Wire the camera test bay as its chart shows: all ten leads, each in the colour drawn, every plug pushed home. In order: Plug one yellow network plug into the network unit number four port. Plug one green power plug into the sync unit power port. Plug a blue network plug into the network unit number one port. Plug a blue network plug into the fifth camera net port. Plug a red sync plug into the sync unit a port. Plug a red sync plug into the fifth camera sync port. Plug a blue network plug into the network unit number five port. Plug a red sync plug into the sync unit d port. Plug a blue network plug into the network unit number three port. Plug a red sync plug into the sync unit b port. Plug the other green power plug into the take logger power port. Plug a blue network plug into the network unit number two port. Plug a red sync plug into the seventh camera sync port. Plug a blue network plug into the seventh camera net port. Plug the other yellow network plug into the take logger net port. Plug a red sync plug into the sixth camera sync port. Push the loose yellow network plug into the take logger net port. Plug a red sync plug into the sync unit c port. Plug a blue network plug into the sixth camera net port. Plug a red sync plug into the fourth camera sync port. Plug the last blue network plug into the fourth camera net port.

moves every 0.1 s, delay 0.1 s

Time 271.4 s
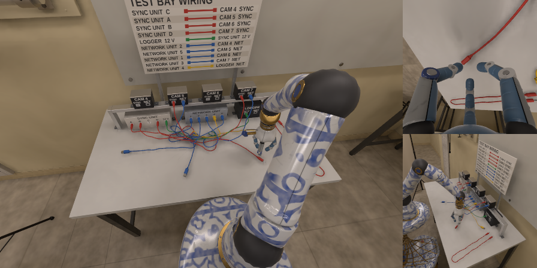C551 R572666360511599491550503586032t500476646i521512647m479512647e554548308 E492550

R500501500
hold
hold
hold
R502510499500501500500
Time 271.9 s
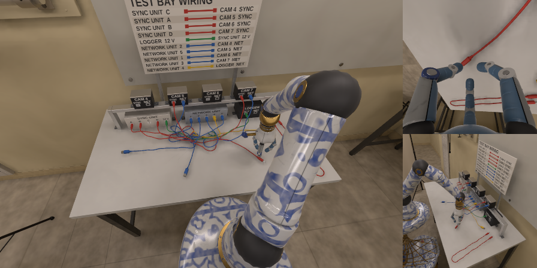C551 R571666360510599490550503587032t500476646i521512647m479512647e554549308 E492550

R503520497500503500500
R503523497
R502519498501502501500
R502515498
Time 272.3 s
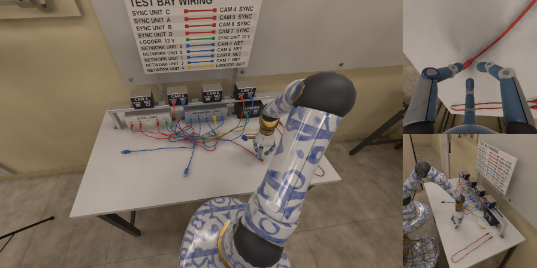C551 R572674359510599490552503585032t500476646i521512647m479512647e556552312 E492550

R502512498
R501507499
R500504500t500503500i497499500m502498500
R500503500t500505500i495497500m504497500
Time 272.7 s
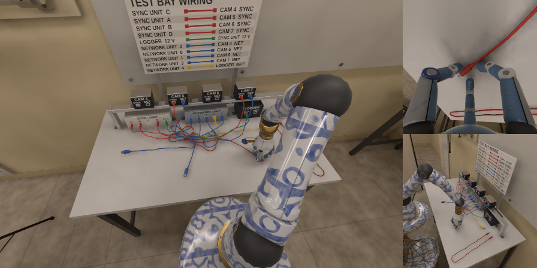C551 R573678358509599491553503585032t500476646i521512647m479512647e556554314 E492550

R500503500m504497500
R500503500t500505500i496498500m505498500
R500504499t500505500i496498500m505498500
R500504499t500505500m505498500
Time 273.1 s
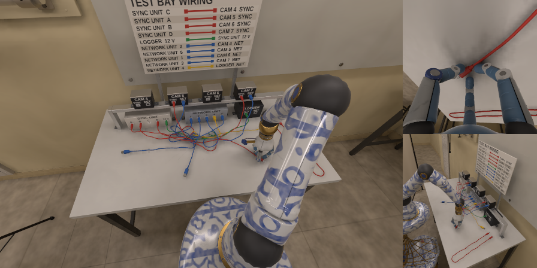C551 R573679359509599491553503585021t500481647i515509646m483509647e557554314 E492550

R500504499t500499500i497499501m505497500
R501504499i498498501m500499500
Ri498498501
Ri498499501
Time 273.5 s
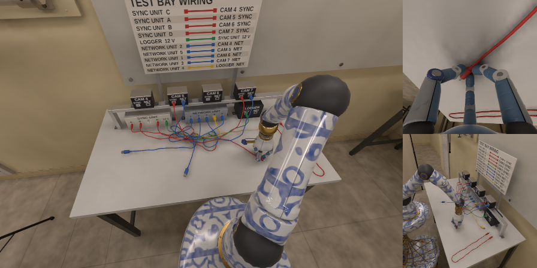C551 R573679359509599491553503585014t500482646i510506645m487508647e557554314 E492550

R500504498i498499501
Ri498499501
Rt500501500i501500501m502499499
Rt500506497i495496497m509495495
Rt500512495i489492493m516491491
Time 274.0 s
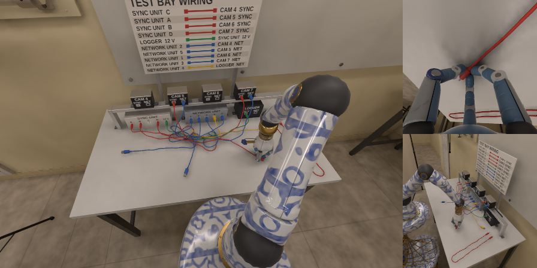C551 R573679359509599491553503585013t500483646i509506645m487507647e557554314 E492550

Rt500517491i482488487m520488487
R501502500t500519490i479487484m520487485
R501501500t500519490i479487484
R501500500
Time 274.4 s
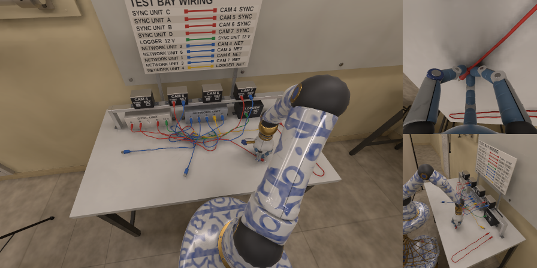C551 R573679359509599491553503585005t500484645i507505644m495505643e557554314 E492550

R501499500t500519490
hold
Rt500514493i486490490m512490491
Rt500513494m511491492
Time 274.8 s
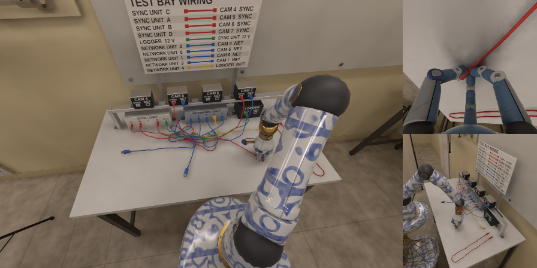C551 R573679359509599491553503585005t500485645i506505644m495506643e557554314 E492550

hold
hold
hold
R499488499
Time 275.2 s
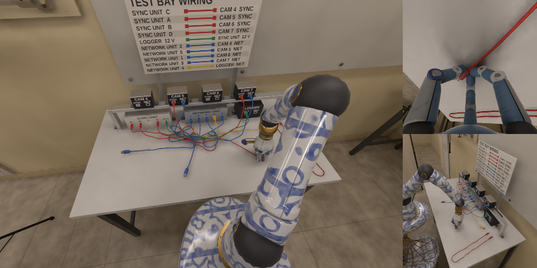C551 R573679359509599491553503585006t500484646i506505644m494506644e557554314 E492550

R499476499500499499500
R496470496500494499500
R493472493499489500500t500514493m512491491
R488474490499482500500t500516491i484489488m514489489
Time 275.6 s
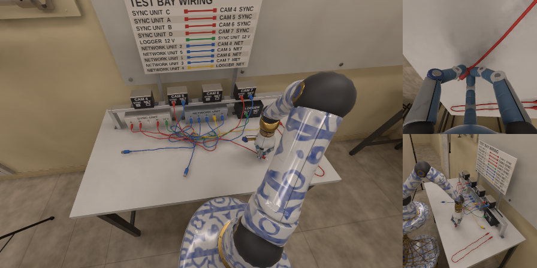C551 R572670357511599492548502588006t500484646i507505644m494506644e553548307 E492550

R483476488499476499500t500518490i481488486m517488487
R478478488499471498500t500520489i479487484m519487485
R476479490499469498500
R475480495499468499500
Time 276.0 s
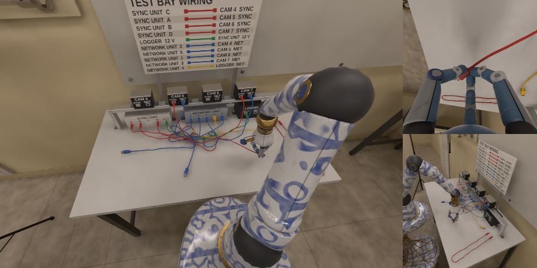C551 R565660353515599495514503599005t500485646i506505644m494506644e547541297 E492550

R475481499499467499500
R474482503499467498500
R474483506500468498500
R473483509500467499500
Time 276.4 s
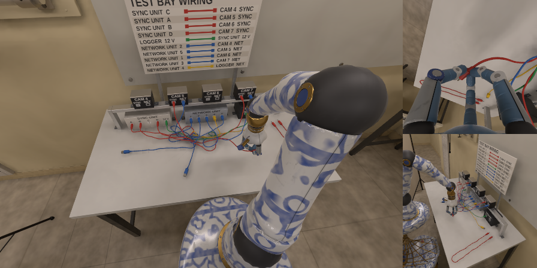C551 R554652353518598503467504594005t500485646i506506644m494506644e541537290 E492550

R473484512500467499500
R473484516500467499500
R473485519501468499500
R472485522501467499500
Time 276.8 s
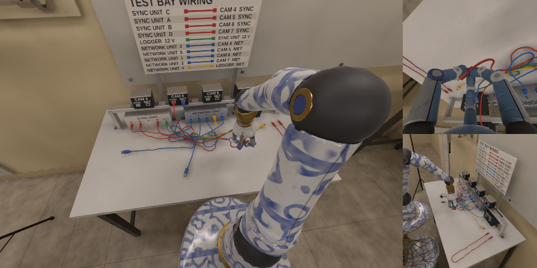C551 R544646358518598510432505573005t500485646i506506644m494506644e539536287 E492550

R472486524502467499500
R472486528502467499500e507504509
R473486531502468500500
R473488536502468500500
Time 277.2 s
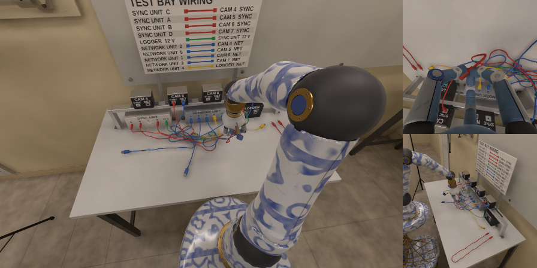C551 R533640369512597519406505534005t500485646i506506644m494506644e540537289 E492550

R472489539502469500500
R474492542502471500500
R477494543502474500500
R481499542502480501500
